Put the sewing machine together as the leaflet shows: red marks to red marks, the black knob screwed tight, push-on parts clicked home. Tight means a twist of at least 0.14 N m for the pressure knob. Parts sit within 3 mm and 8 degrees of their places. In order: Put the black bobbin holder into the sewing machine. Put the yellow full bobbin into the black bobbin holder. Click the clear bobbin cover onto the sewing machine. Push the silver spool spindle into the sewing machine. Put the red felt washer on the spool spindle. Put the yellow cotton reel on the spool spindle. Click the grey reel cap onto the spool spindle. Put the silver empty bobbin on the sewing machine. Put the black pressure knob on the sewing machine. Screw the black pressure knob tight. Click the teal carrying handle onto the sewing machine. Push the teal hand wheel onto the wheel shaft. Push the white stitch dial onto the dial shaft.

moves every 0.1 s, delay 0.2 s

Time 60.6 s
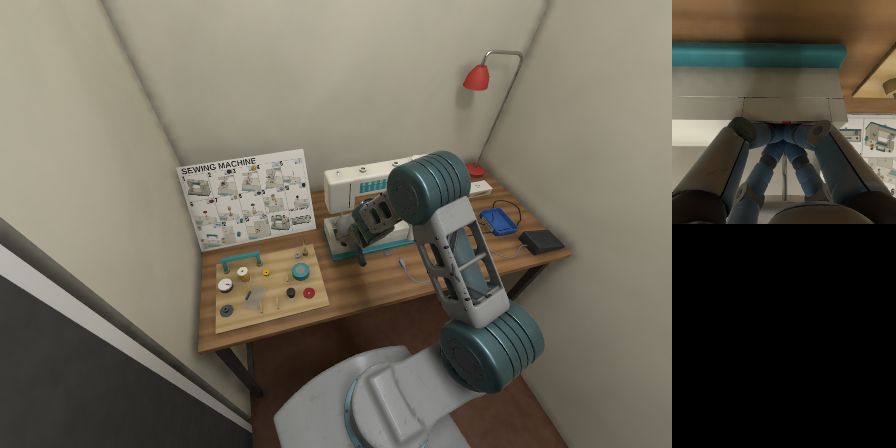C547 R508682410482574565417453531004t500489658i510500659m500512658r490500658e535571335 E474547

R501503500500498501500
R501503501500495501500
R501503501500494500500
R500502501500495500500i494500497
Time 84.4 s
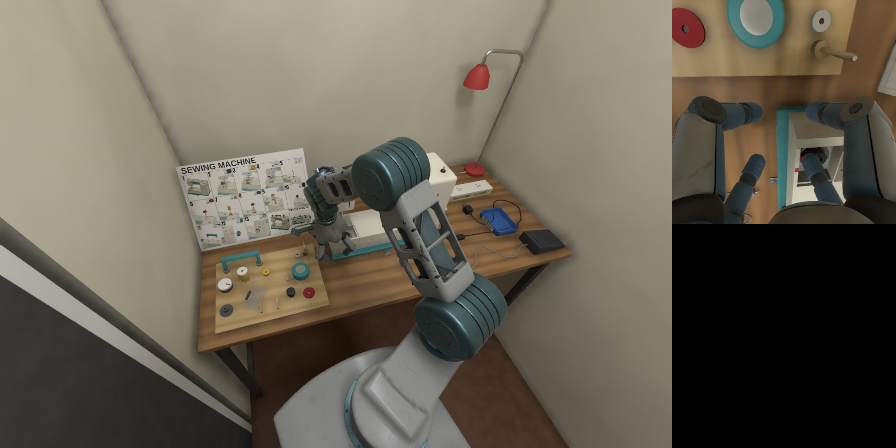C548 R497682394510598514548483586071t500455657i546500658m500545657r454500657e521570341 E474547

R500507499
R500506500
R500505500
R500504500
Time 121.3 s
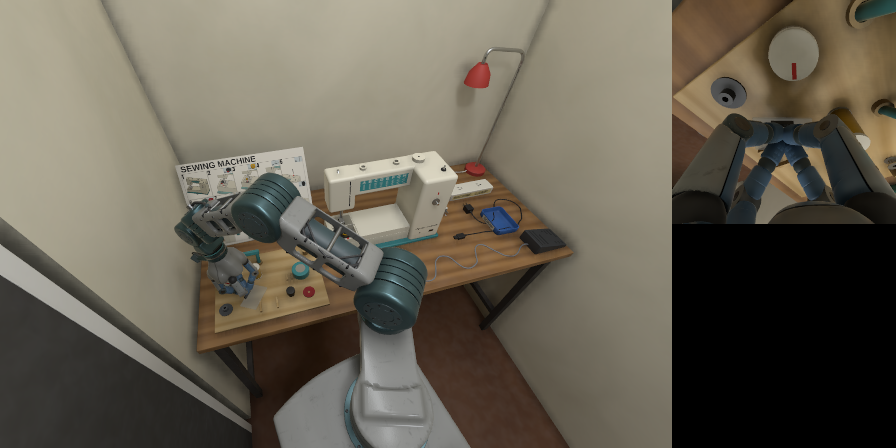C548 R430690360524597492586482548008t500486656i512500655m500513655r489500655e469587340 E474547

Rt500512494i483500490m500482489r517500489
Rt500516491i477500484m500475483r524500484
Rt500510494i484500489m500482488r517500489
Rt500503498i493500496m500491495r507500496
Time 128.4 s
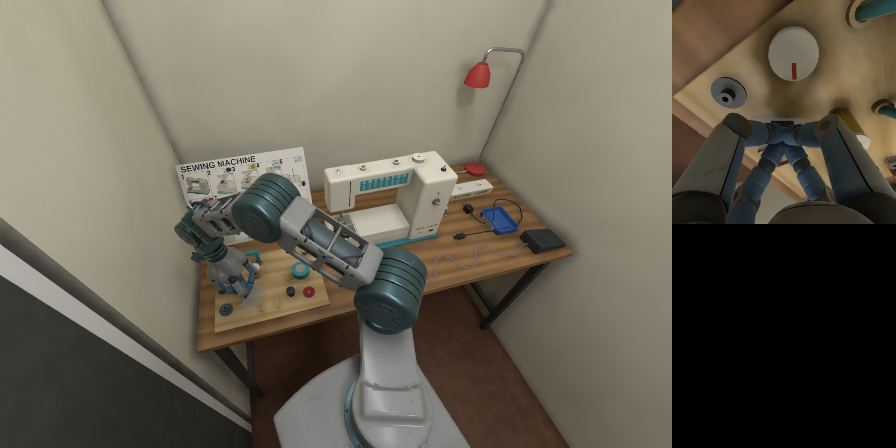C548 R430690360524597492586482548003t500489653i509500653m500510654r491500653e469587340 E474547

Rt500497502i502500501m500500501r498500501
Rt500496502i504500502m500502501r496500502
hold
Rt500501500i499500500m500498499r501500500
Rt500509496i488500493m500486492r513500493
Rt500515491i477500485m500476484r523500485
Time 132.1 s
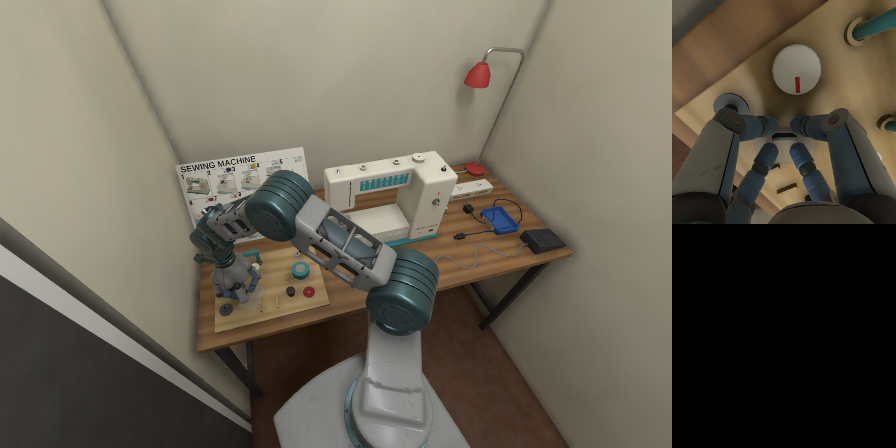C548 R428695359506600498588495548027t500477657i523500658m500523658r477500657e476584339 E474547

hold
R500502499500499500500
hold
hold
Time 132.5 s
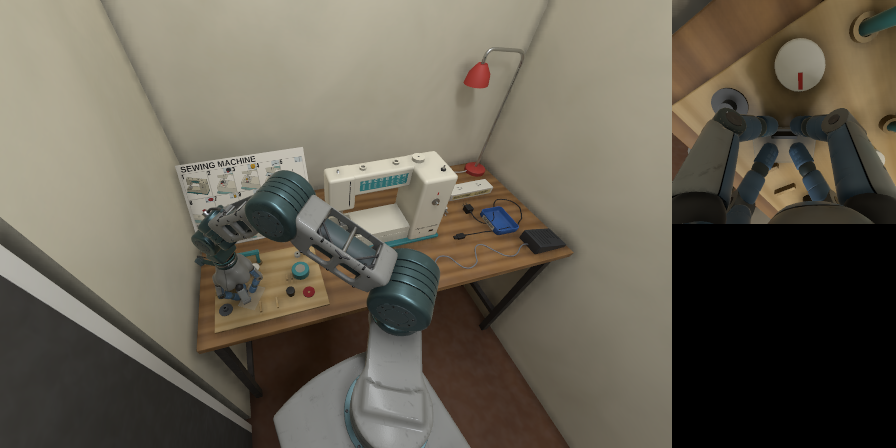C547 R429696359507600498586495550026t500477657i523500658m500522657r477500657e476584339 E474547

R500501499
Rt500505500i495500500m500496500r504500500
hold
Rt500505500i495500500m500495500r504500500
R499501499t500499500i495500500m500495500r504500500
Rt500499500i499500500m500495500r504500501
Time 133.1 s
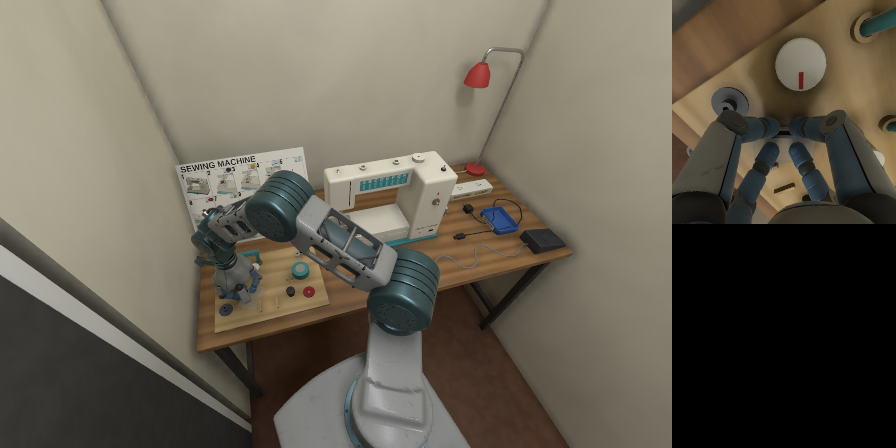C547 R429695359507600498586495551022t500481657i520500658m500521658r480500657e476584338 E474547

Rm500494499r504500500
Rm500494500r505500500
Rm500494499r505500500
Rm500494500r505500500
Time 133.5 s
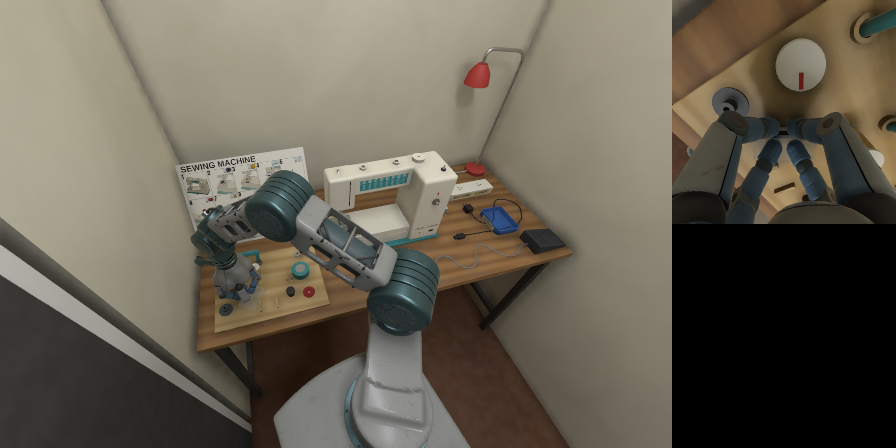C547 R429695359507600498586495551018t500480658i518500658m500517658r484500658e476584338 E474547

Rm500493499r505500500
Rm500494500r501500500
Rm500492499r500500499
Rt500503499i495500498m500494497r505500498
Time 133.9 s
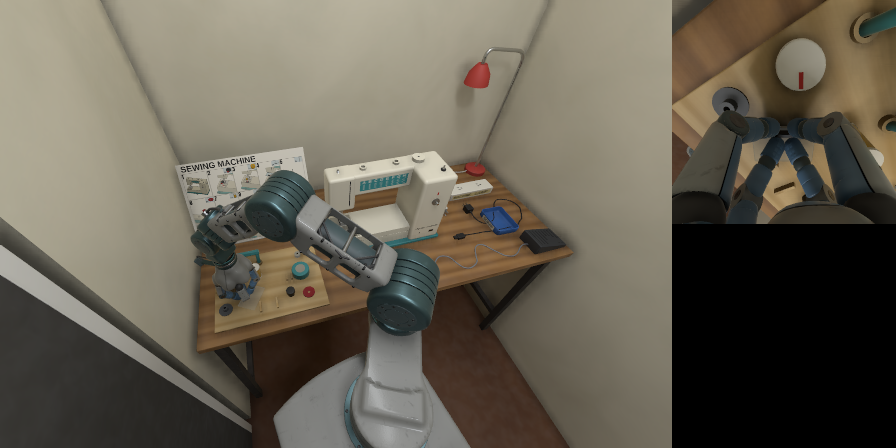C547 R429695359507600498586495551014t500480658i519500658m500513659r488500658e476584338 E474547

Rt500506498i490500496m500490494r510500495
Rt500508496i486500493m500486491r514500493
Rr514500493
hold
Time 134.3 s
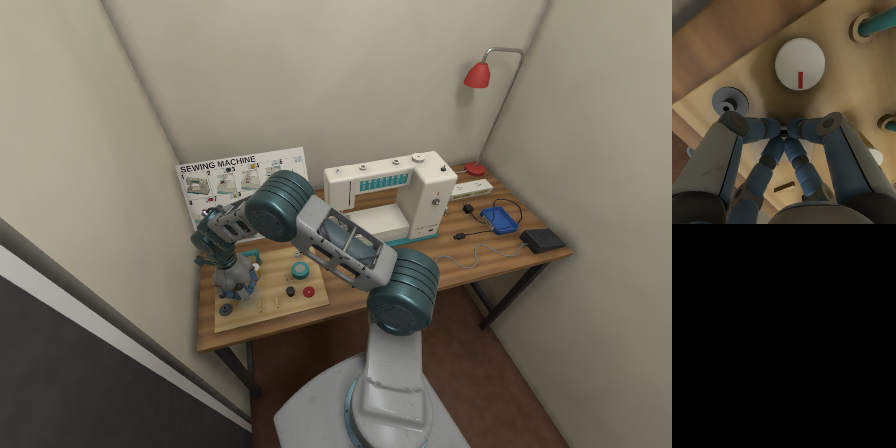C547 R429695359507600498586495551011t500482657i518500658m500512659r490500658e476584338 E474547

hold
R500498499
R500494499
R500487499r513500492
R500482499t500501500i492500497m500490495r509500495
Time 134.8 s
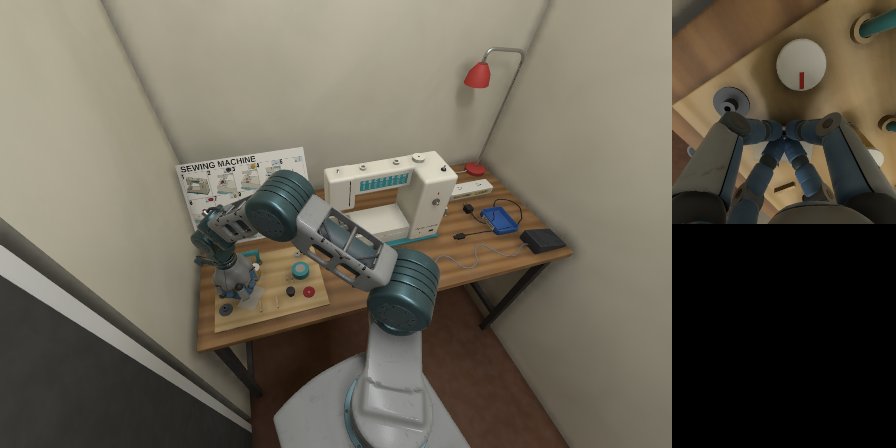C548 R429695359507600498586495551008t500484656i516500657m500511658r490500658e476584338 E474547

R500486500i494500497m500491495r508500496
hold
hold
hold
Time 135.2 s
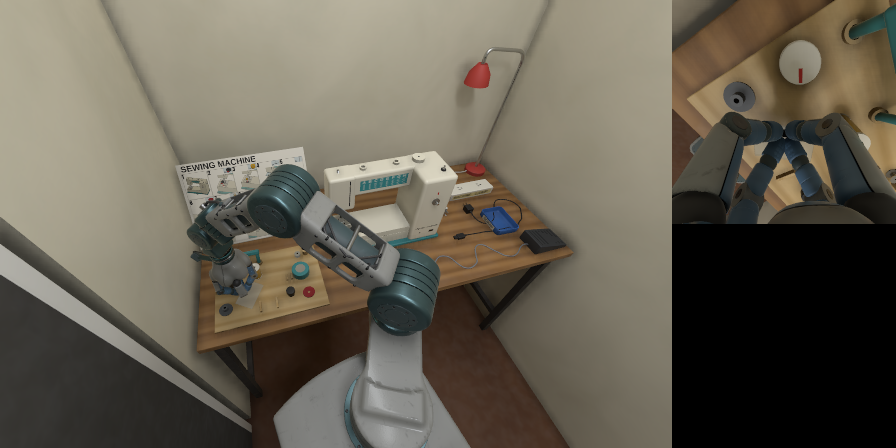C548 R429689359506600498586495551007t500485656i515500657m500511658r491500657e478580337 E474547

R500503502498500500500
R500507505495500500500
R500509506494500500500
R501508506494500500500
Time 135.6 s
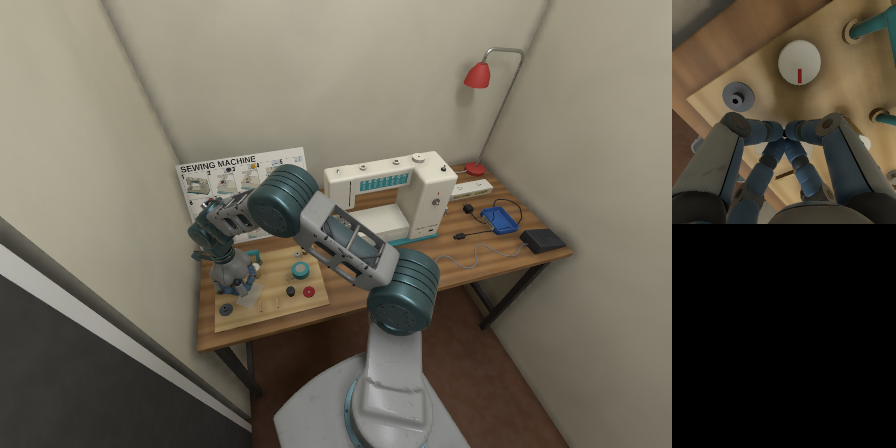C547 R429690360507600495586497551007t500485656i515500657m500511658r491500657e477582340 E474547

R500506504
R500505502498500501500
R500504500
R500503501m500491495
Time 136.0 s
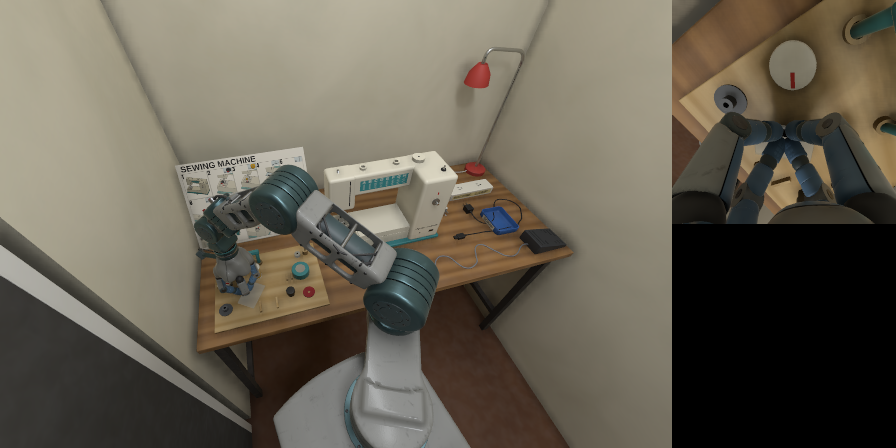C548 R429693361507599489586500551007t500485656i515500657m500511658r491500657e477585343 E474547

R500502501t500499500i497500498m500496497r503500497
R500501500t500495501i503500500m500505499r494500499
Rt500493502i506500501m500510500r488500500
Ri507500501m500510500r488500501
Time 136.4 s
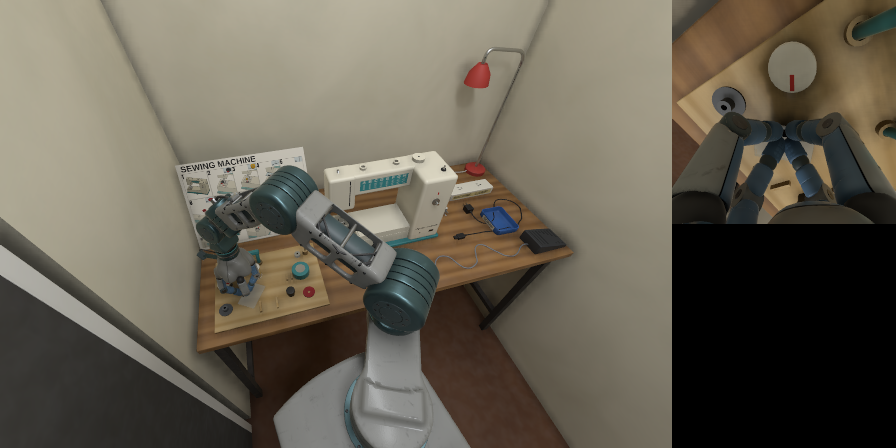C548 R429694361506599489586501551008t500484656i516500657m500512658r490500657e477586344 E474547

Rt500497501i505500501r492500501
Ri502500500
hold
hold
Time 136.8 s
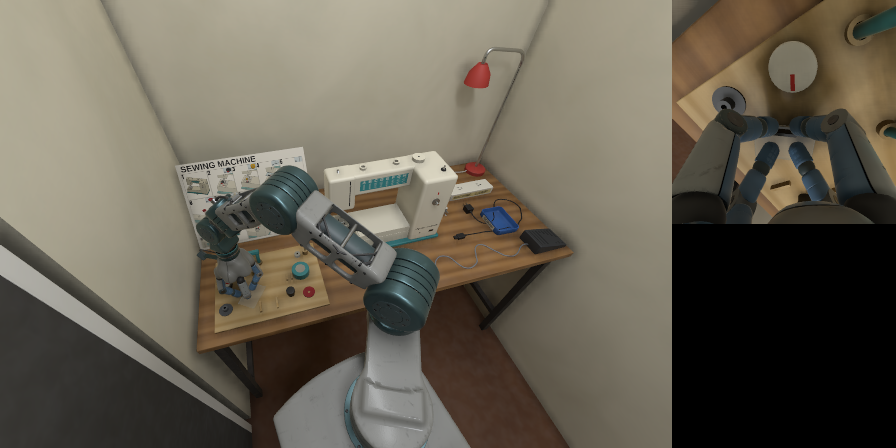C548 R429694361506599489586501551026t500478658i522500657m500522658r478500658e477585344 E474547

hold
R500496500502500499500
R500493500504500498500
R499495498510500497500e499496482
R499498497517501496500e494496472
R500499497523501494500
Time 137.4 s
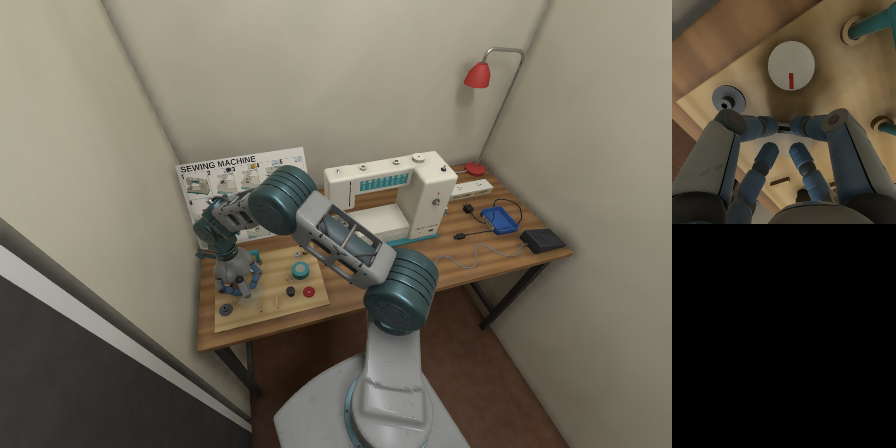C548 R429693362507599493586497551026t500478658i522500657m500523658r478500658e477584342 E474547

R499499497526500493500
R499500497527499493500
R500500497526500493500
R500500498522500494500
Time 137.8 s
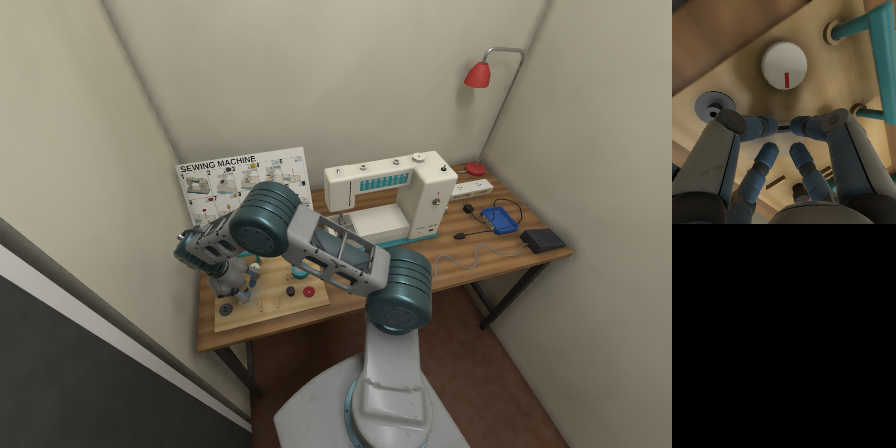C548 R429692361515596525585475546026t500478658i523500657m500523658r478500658e472583329 E474547

R500500499516500496500
R500500499509500498500
R500500500
R500500500
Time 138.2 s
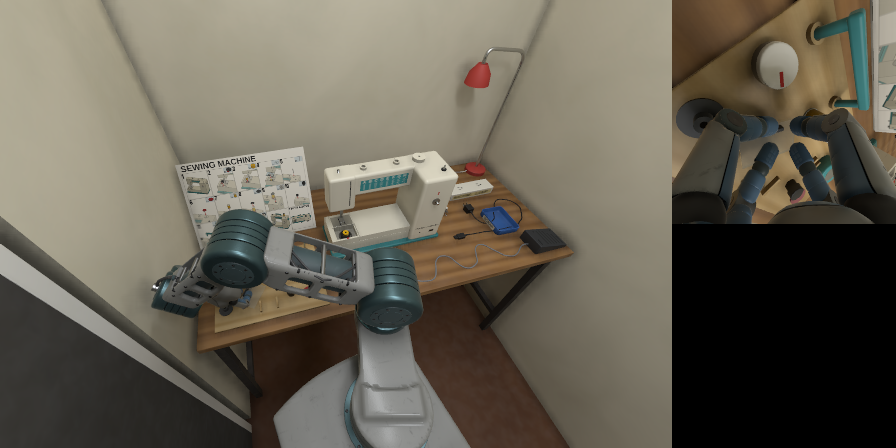C547 R429692361522585549583458536026t500478658i523500657m500523658r478500658e462587317 E474547

hold
Rt500504500i495500500m500495500r504500500
R500502501t500503499i496500498m500495498r505500498
R500505501500499500500t500503500i496500500m500496500r504500500
R500506501t500503499i497500499m500496499r504500499
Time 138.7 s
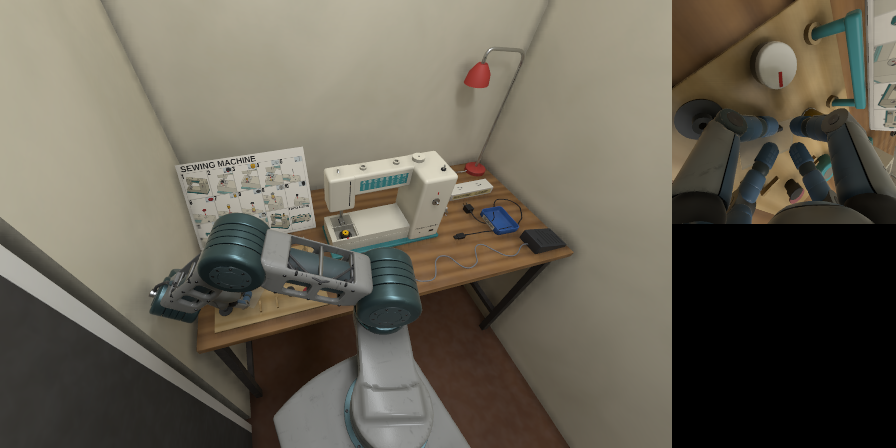C547 R429692361522584550583457536022t500480658i520500657m500520658r479500658e461588316 E474547

R500504501t500501501i499500501m500500501r500500501
R500503501t500503499i497500499m500497499r504500499
R500503500t500500501i501500501m500501501r499500501
Rt500499500r498500501
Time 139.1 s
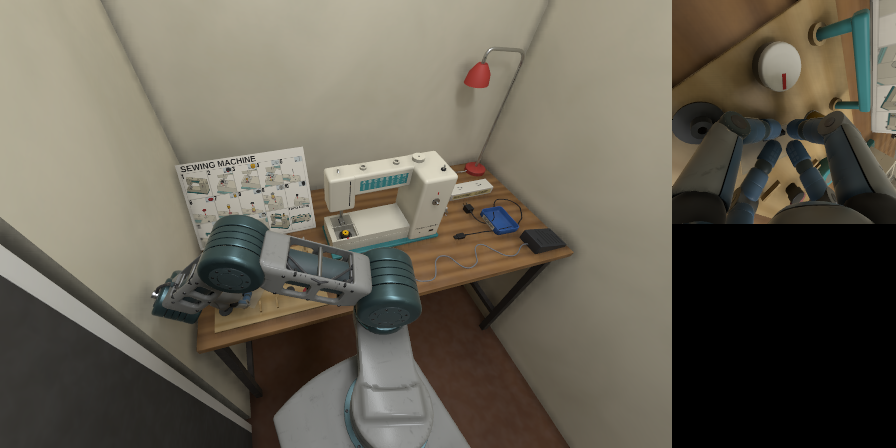C547 R429694362521584550583457537016t500482657i517500657m500517657r483500657e461589316 E474547

hold
Rm500501500r496500501
Rr495500502
Rt500505500i495500500m500495500r501500502
hold
Rt500500499i495500500m500495500r502500501
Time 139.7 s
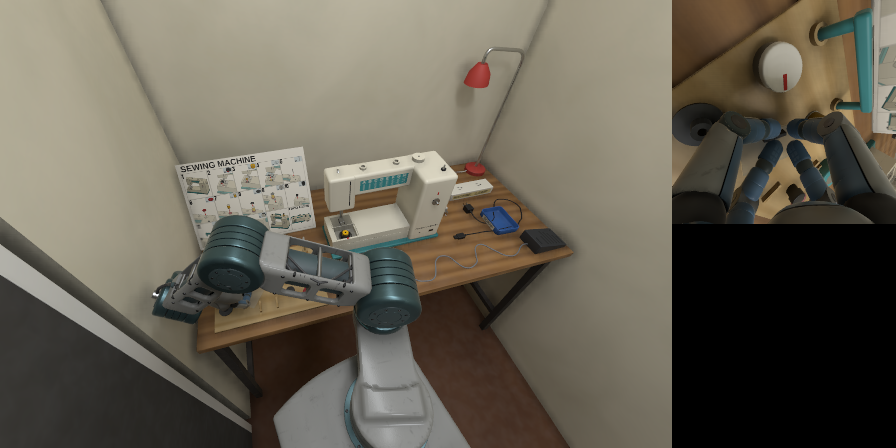C547 R429694362521584550583457537017t500482657i518500658m500518657r485500656e460589316 E474547

R500501501t500499500i495500500m500494500r498500501
Ri495500500m500495500
R500502501i494500500m500494500
Rt500501499m500496499r499500500
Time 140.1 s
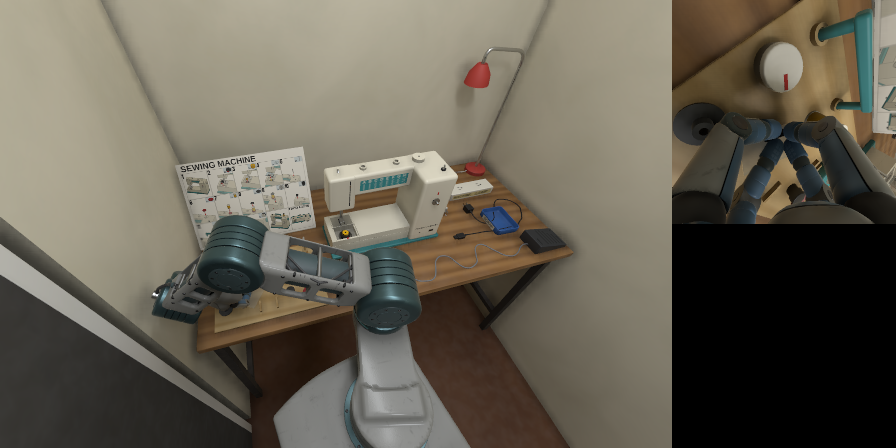C547 R429694362521584550582457537010t500483658i512500658m500512658r487500657e460589316 E474547

Rt500504498i494500496m500493496r504500498
Rt500507497i490500493m500489493r509500496
Rt500508496i487500491m500486491r511500494
Rr510500495
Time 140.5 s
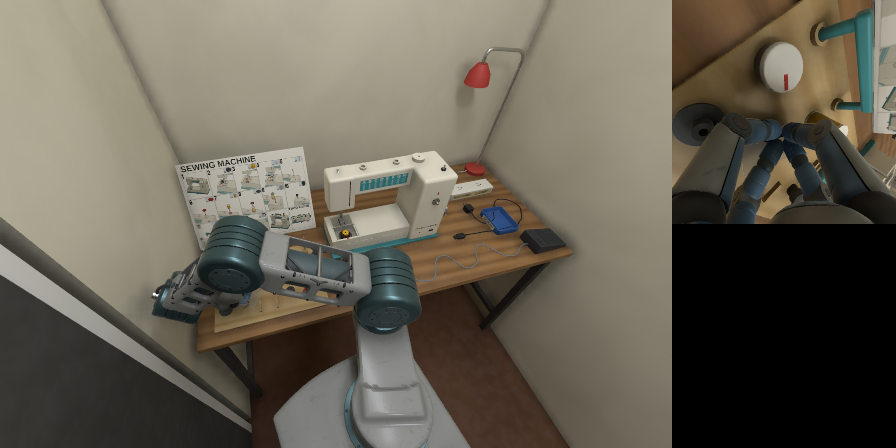C547 R429694362521584550582457537007t500484657i510500658m500510658r488500656e460590316 E474547

Ri488500493r510500495
hold
Rm500487493
R501498501
R501494501
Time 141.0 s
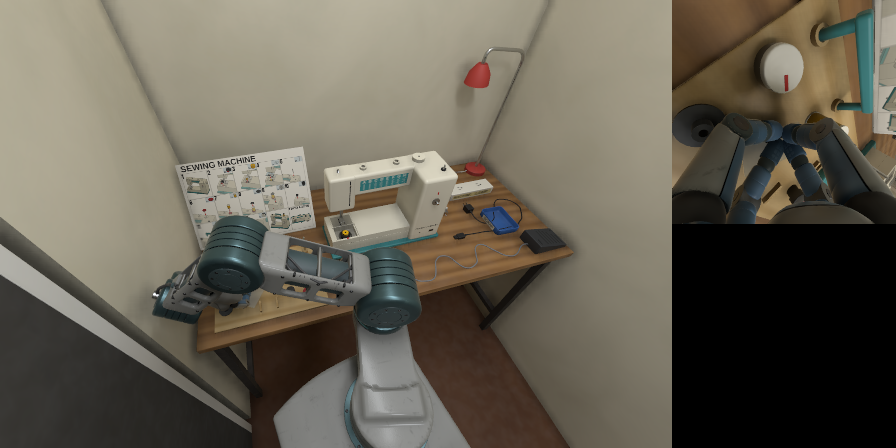C547 R429694362521584550583457537006t500485657i510500657m500510658r488500656e460590316 E474547

R500488500
R499484499
R500489499
hold
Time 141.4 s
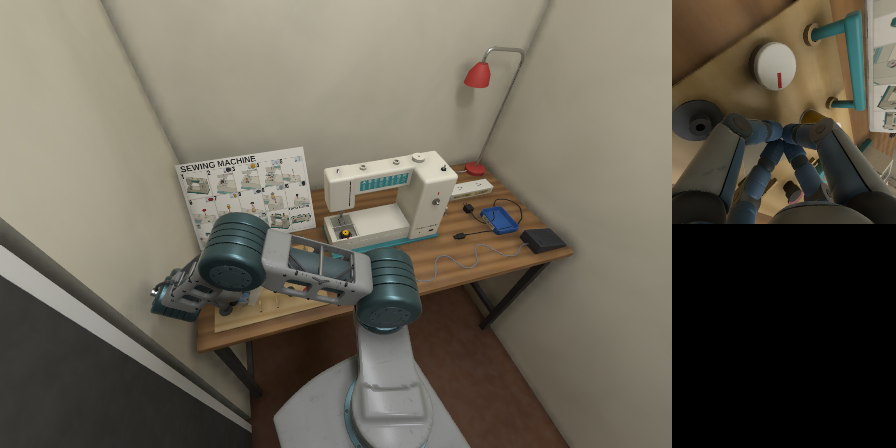C548 R429691362521584550583457537006t500485657i510500657m500510658r488500656e461588316 E474547

R500500501500500499500
hold
R500500500
R501497500499499501500
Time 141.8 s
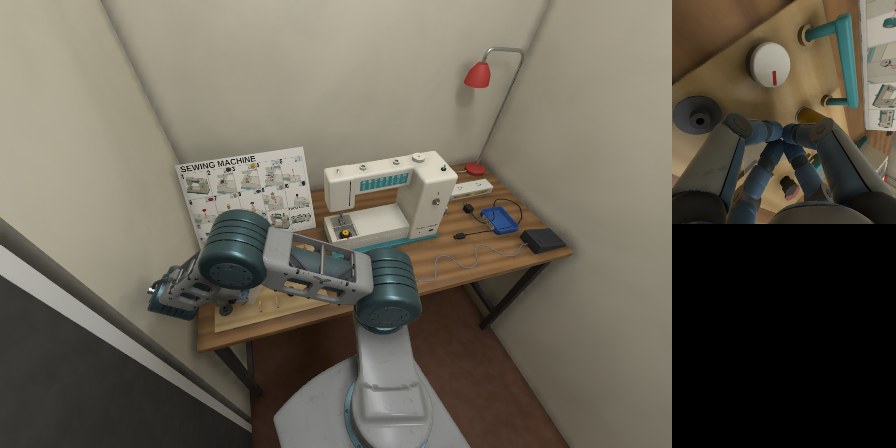C548 R429689362522584550582456537006t500485657i510500657m500510658r488500656e462586316 E474547

R504485501497495504500
R507474503493491509500
R511471504490486514500
R513476505488482517500
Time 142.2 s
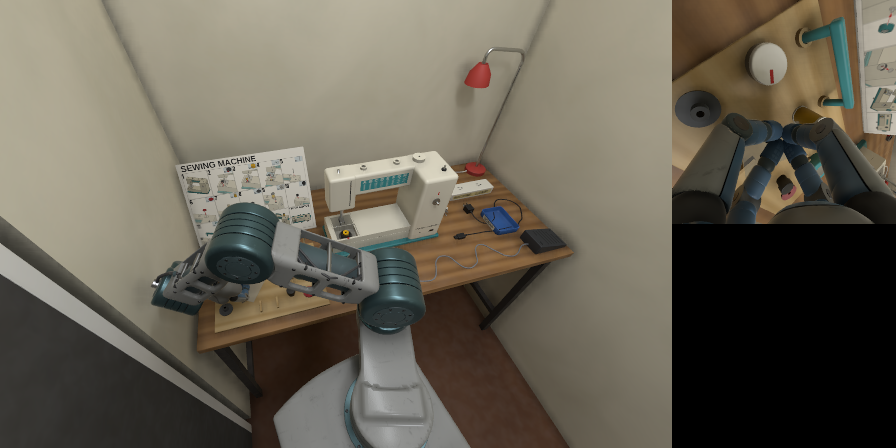C547 R430684362513587548582464544006t500485657i510500657m500510658r488500656e471579318 E474547

R515480505488479519500
R517481506489478521500
R520483507490477521500
R524484508493476521500
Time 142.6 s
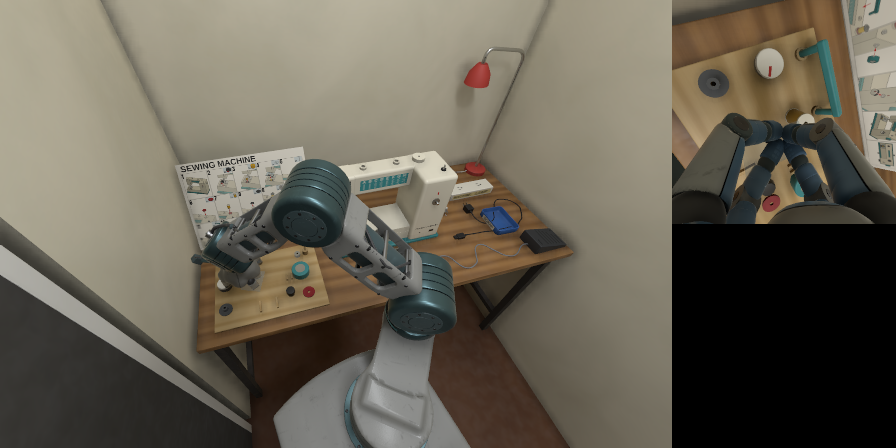C548 R434676364482592534573489567006t500485657i510500657m500510658r488500656e491568323 E474547

R531483511499474518500
R540481514506471514500
R549482517515470505500
R556485520522471497500
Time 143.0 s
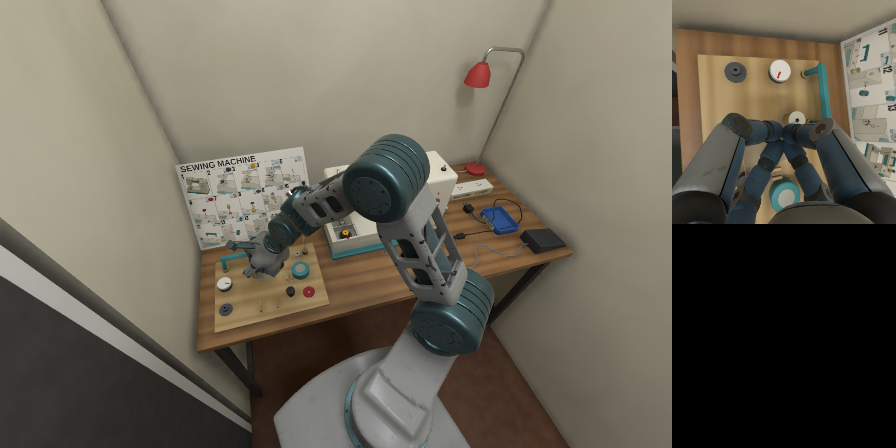C548 R445668367449584517545509589006t500485657i510500657m500510658r488500656e517561328 E474547

R558490521525472489500e536493486
R559494522524471485500
R559497523520469484500
R559499524515466485500
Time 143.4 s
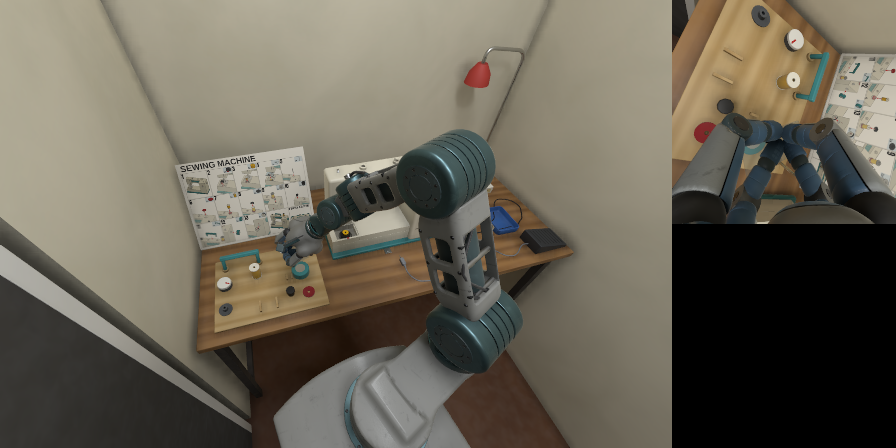C547 R468662375447582521503477597006t500485657i510500657m500510658r488500656e535557326 E474547

R559502526509463490500
R558505527503462495500
R554509529499463501500
R548511529498466505500e529539553
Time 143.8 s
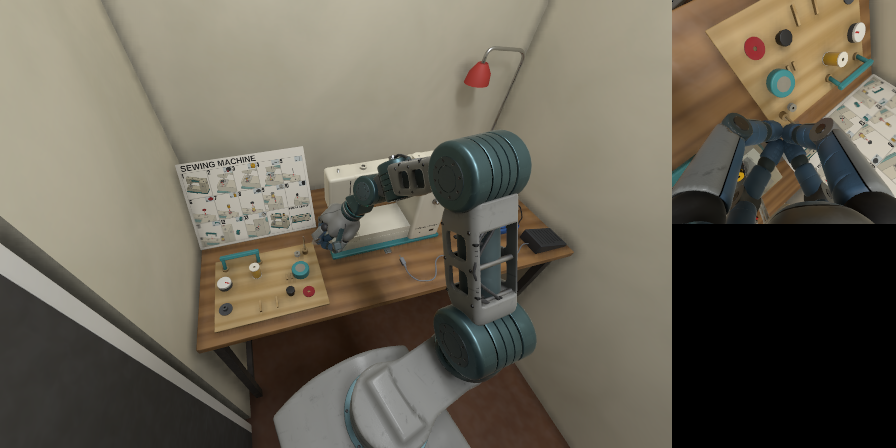C547 R493662385453587512452462579006t500485657i510500657m500510658r488500656e546558328 E474547

R533515526498476505500
R517517523499487503500
R502517520
R497515517500499500500
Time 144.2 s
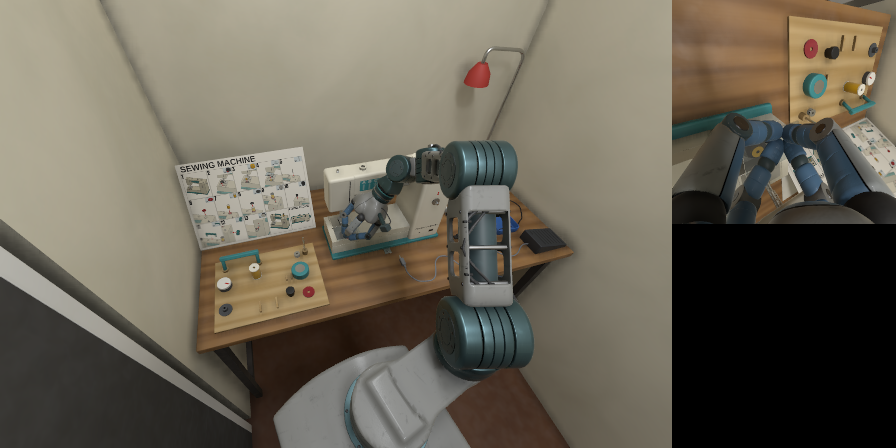C548 R510668397447584489425460553006t500485657i510500657m500510658r488500656e557574350 E474547

R498509510
R499503504
hold
hold
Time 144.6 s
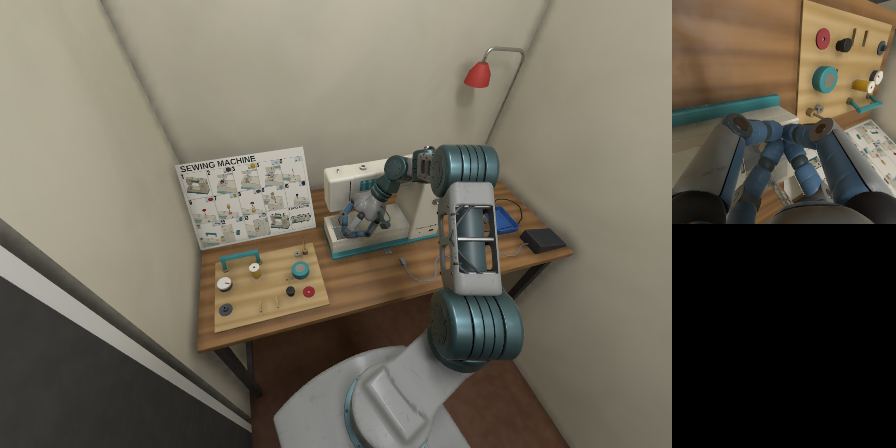C548 R510672401447584488424460552006t500485657i510500657m500510658r488500656e557579355 E474547

R498505504500501500500
R497509508500502500500
R498509508
R499507505500501500500
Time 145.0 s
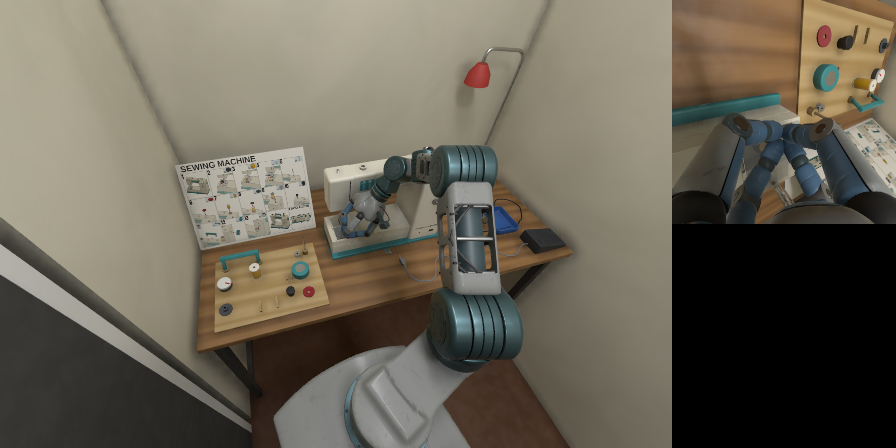C547 R509673402447584488425460552006t500485657i510500657m500510658r488500656e556579356 E474547

R500504502
hold
hold
hold
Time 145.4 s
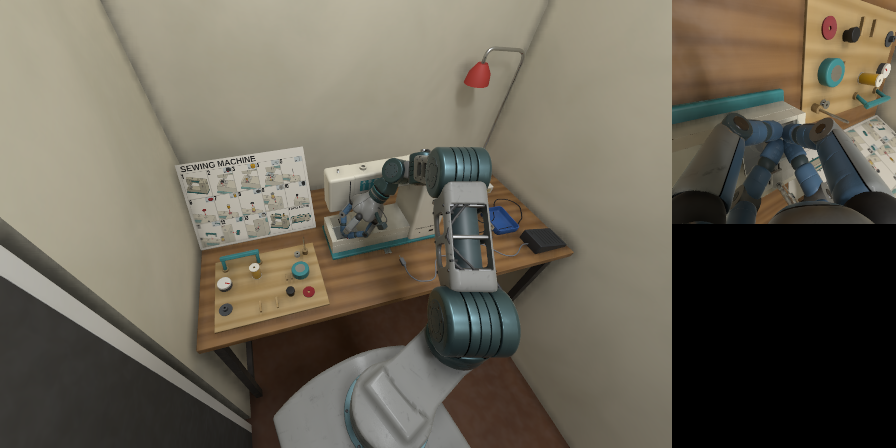C548 R509676404447584489425460553006t500485657i510500657m500510658r488500656e556581358 E474547

R499501500
R499502500500500501500
R500503500
R501503501
hold
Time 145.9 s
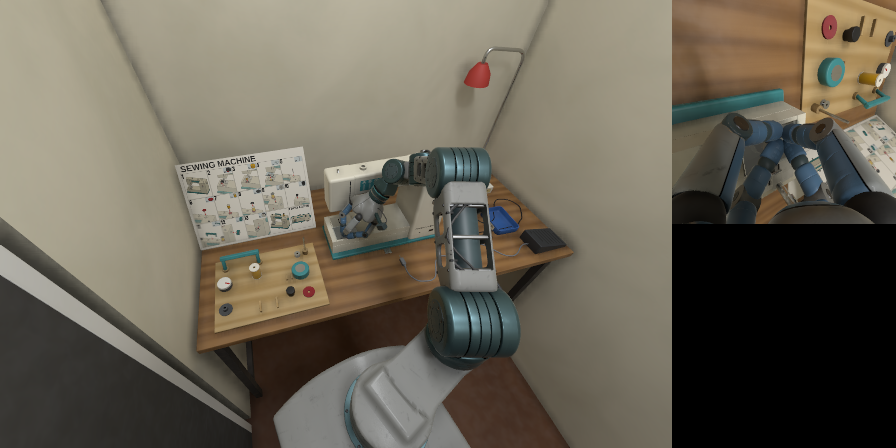C548 R508677404446584489426459553006t500485657i510500657m500510658r488500656e556582358 E474547

hold
R499501500t500505498i491500495m500490495r508501496
Rt500502500i497500499m500497499r503500499
Rt500499500i501500500m500501500r499500500
Rt500497500i503500500m500503500r497500500
R500502500499500500500t500496500i503500499m500503499r496500500
hold
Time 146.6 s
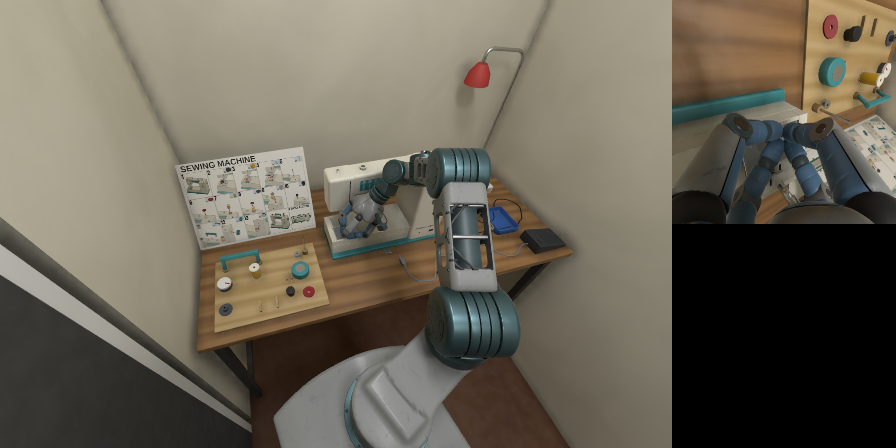C547 R509677405446584489426459553008t500485657i511500658m500511658r488500656e556582358 E474547

hold
Rt500496501r496500501
R500501500
Rt500495501
R501500500t500495502r496500502
R501499500r496500502
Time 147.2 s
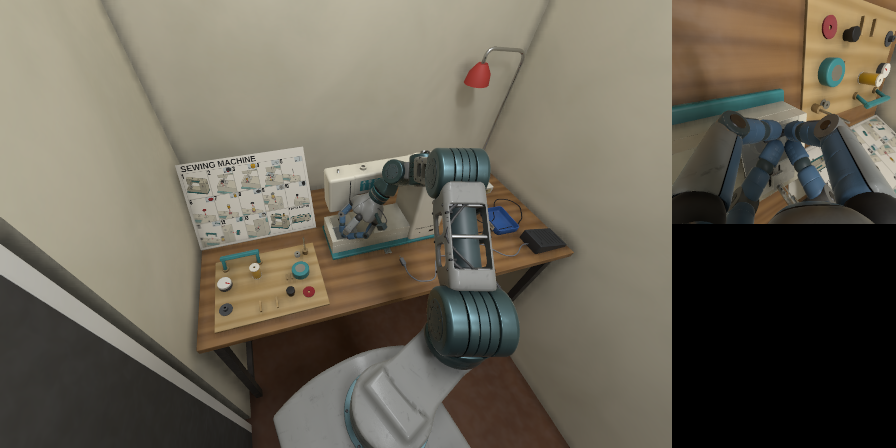C547 R508677405446584489426460554013t500483656i514500657m500514657r486500655e556582359 E474547

R501499500t500496502r496500502
R501499499
R501497499r499500500
R500495499r501500500
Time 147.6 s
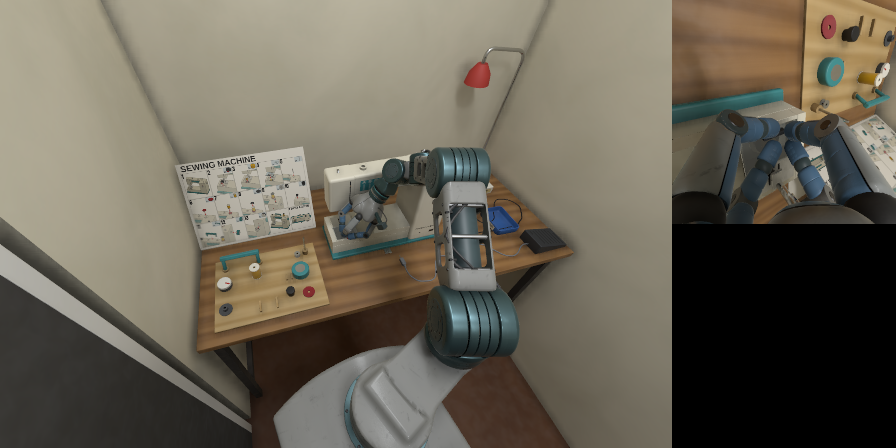C548 R509676404446584489426460554016t500480657i514500657m500514657r483500656e556582358 E474547

R500493499t500501500i504500500m500505500
R501491498t500504500r500500501
R503490497
R505490495t500502500m500501500r499500501
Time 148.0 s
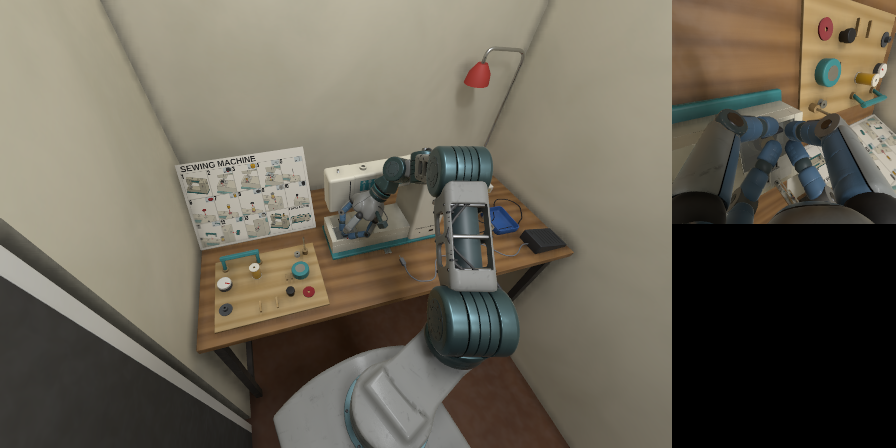C548 R509674404446584489426460554019t500479658i516500657m500516657r483500656e556581358 E474547

R506491494i501500501
R505493494r499500500
R503496496
R502498498
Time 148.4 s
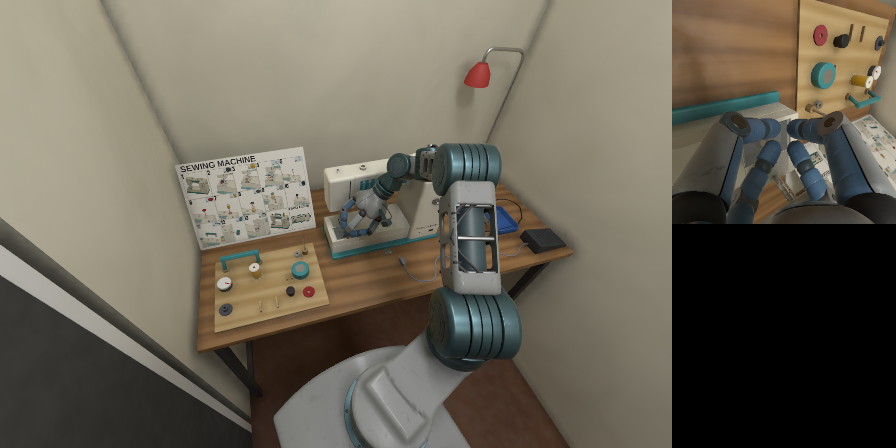C547 R511670402446584489426460554018t500482658i518500657m500519657r482500657e557578355 E474547

hold
hold
hold
R498500501506501497500t500505500i494500500m500495500r505500500
R497500502512503493500
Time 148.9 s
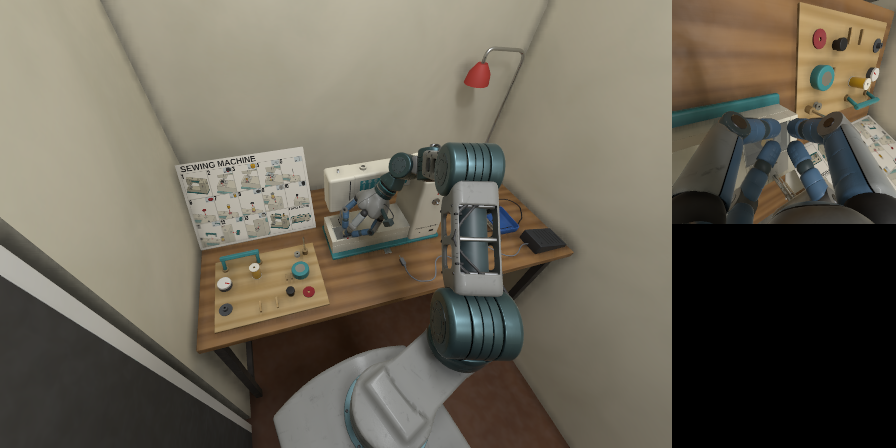C548 R512669401446584489426460554018t500482658i518500658m500519657r482500657e558577354 E474547

R495499502519505489500t500505500i494500500m500495500r505500500
R495500504523506486500t500506500i494500500m500495500r505500500e483476456
R495500504526506484500t500505500i494500500m500495500r505500500
R495500504526506484500t500506500i493500499m500495500r505500500
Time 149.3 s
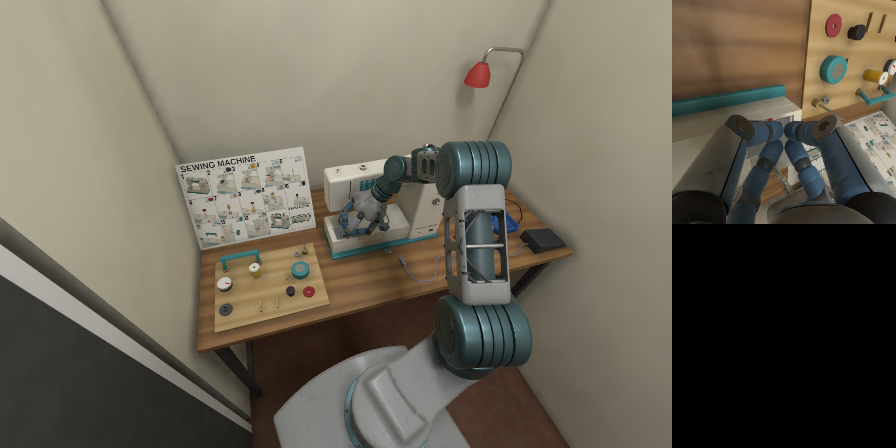C548 R510670402454588504424458550009t500486658i513500658m500514658r486500657e555571346 E474547

R495501504525505484500t500506499m500494499r506500499
R496502504523505486500t500505498i493500497m500495498r505500498
R497503505516504490500t500507496i489500495m500491496r508500496
R496505507509502494500t500508496r509500496
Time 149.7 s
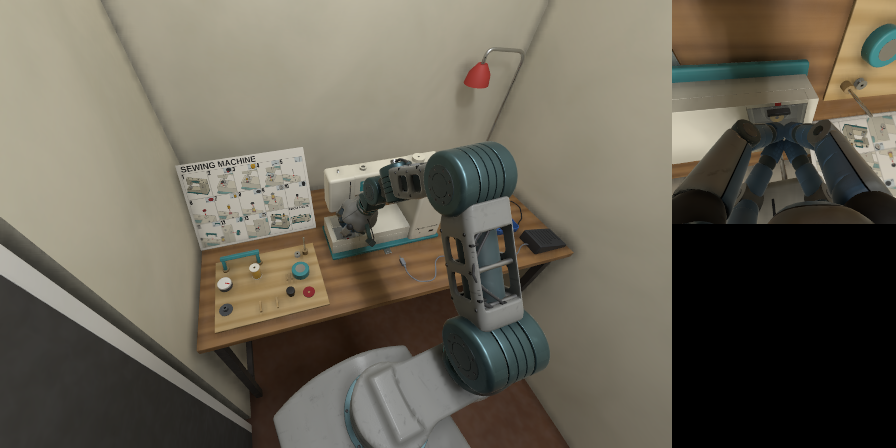C548 R509671406478588543418459540003t500489660i511500660m500512659r488500659e543564329 E474547

R496510509i490500495r508500496
R497512509t500507497
R499511507501501500500i491500495
R500509504t500506496m500492496
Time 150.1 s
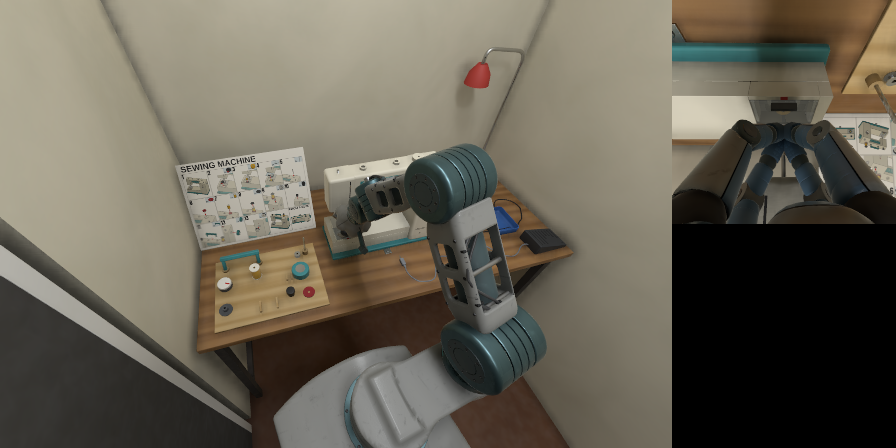C548 R508674409485583553416461538002t500490659i510500660m500511659r489500659e538566331 E474547

R499505501r507500496
hold
Rt500506497i492500495
Rm500493496
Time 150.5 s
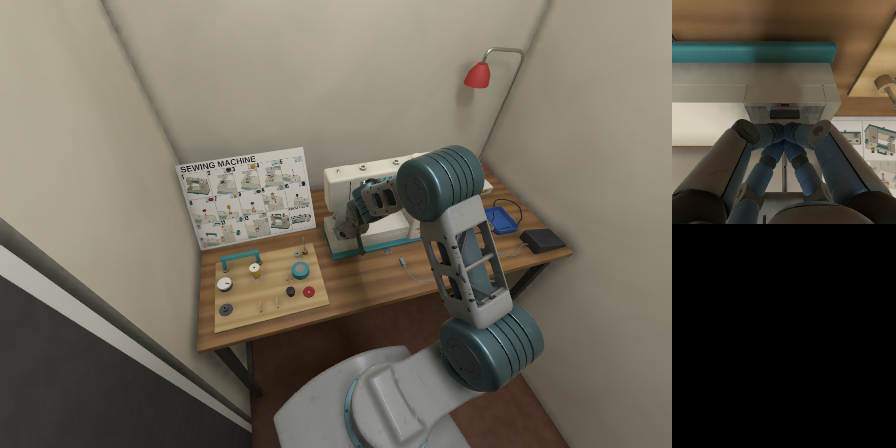C548 R507676411485583554416461538002t500490659i510500659m500511659r489500659e537568333 E474547

Ri492500496
R500501500t500505497i492500496
R500503500
R500504500r506500496
R500505500i493500496
R501506500t500512493i482500489m500483489r517500490
